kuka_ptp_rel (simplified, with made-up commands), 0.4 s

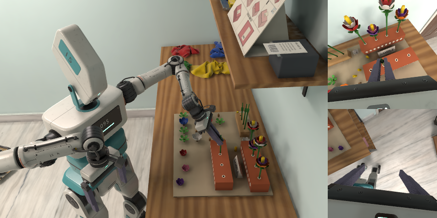R joints -31 137 57 105 132 -92 51, 384 -217 341, 0 0 -100, 0 -100 0, 128. L joints 112 73 -116 122 60 -72 75, 507 375 160, 53 19 -82, 34 -94 0, 13. Torso joints 391. Base. Camera 945 -559 1164, -50 61 -61, 80 59 -8

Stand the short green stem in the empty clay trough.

L: PTP_REL {A1 -1.38, A2 -0.13, A3 -0.45, A4 -0.18, A5 -1.47, A6 1.09, A7 0.83}
L: GRIP(9.0)
